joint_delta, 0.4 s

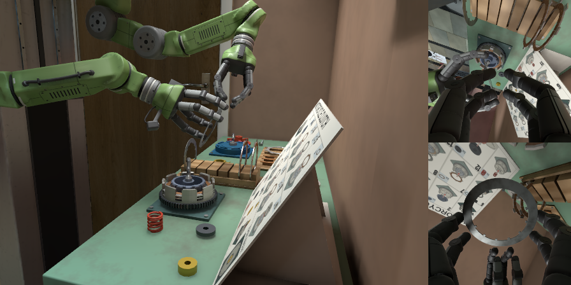R joints -42 -23 1 123 145 47 68, 443 42 187, 81 39 -44, -58 62 -52, 104, tips 18 -61 147, 18 59 146, -18 57 147, -18 -57 147. L joints 6 -26 84 51 89 -144 -95, 460 111 236, -3 -50 -87, 92 33 -22, 11, tips 18 14 147, 18 -13 147, -18 -13 146, -18 14 147. Torso joints 792. Base. Camera 727 -634 306, -37 90 -23, 92 39 2

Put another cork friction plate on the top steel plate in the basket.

R543532572507522824293497t500501500i500499500m500500500r500499500 L532574360559417518285501t500501500i500500500m500499500r500500500
